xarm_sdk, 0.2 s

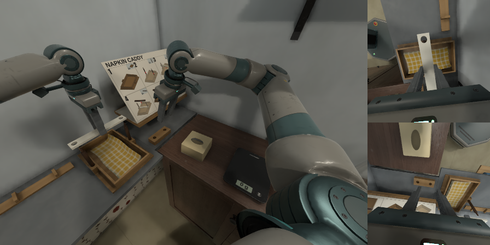R 570 -223 198, 30 13 -95, -39 92 0, 50. L 641 33 182, 4 2 -100, 92 39 4, 33. Base. Camera 129 -47 529, 67 -41 -62, -53 -85 0
right.set_servo_cartesian([570.1, -223.1, 198.0, -180.0, 19.1, -157.1])
right.set_gripper_position(330)
left.set_servo_cartesian([641.3, 32.6, 182.1, 177.8, -0.1, 113.0])
left.set_gripper_position(219)
base.move(0.0, 0.0, 0.0)

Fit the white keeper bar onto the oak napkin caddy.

right.set_servo_cartesian([570.3, -223.4, 197.8, -180.0, 19.0, -157.1])
left.set_servo_cartesian([641.5, 26.3, 174.1, 177.8, 0.1, 113.0])
left.set_gripper_position(1)
